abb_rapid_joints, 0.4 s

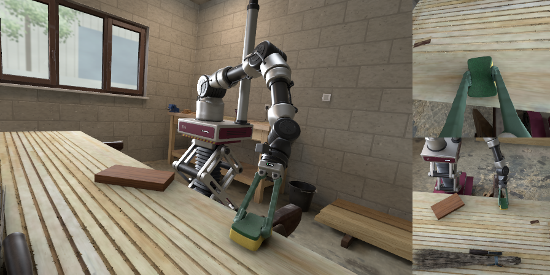R joints -77 72 -21 76 124 -20 113, 457 599 779, 64 15 -75, 23 -97 -1, 48. Torso joints 218. Camera 872 852 1037, -69 -71 -14, -72 68 9
MoveAbsJ [-77.4,72.0,-20.8,75.6,124.0,-20.0,112.7], vmax, fine, tool0;
g_MoveTo 48.1;
Set_torso [217.5];

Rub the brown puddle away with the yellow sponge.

MoveAbsJ [-78.0,72.6,-22.0,75.4,125.8,-19.1,112.0], vmax, fine, tool0;
g_MoveTo 46.8;
